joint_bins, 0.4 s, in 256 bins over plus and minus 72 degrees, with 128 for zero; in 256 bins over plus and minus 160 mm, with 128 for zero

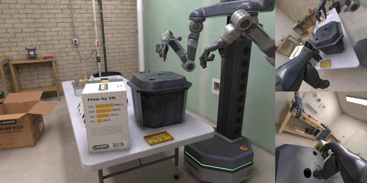R joints 43 13 -27 127 55 -91 -32, 420 -140 936, 31 29 -91, 66 63 42, 67, tips 15 6 125, 24 88 125, 7 87 125, -10 40 66, -21 39 59. L joints 72 60 -55 94 91 -102 -52, 421 320 934, 0 0 -100, -38 92 0, 74, tips 15 -3 124, 23 -91 125, 7 -92 125, -10 -40 66, -22 -39 60. Torso joints 513. Base. Camera 1170 1057 1107, -40 -87 -28, -90 43 -4

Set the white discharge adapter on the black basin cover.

128 128 128 128 128 128 128 178 128 128 128 128 128 128 128 128 128 128 128 128 128 128 128 128 128 128 128 128 128 128 197 128 128 128 128 128 128 128 128 128 128 128 128 128 128 128 128 128 132 123
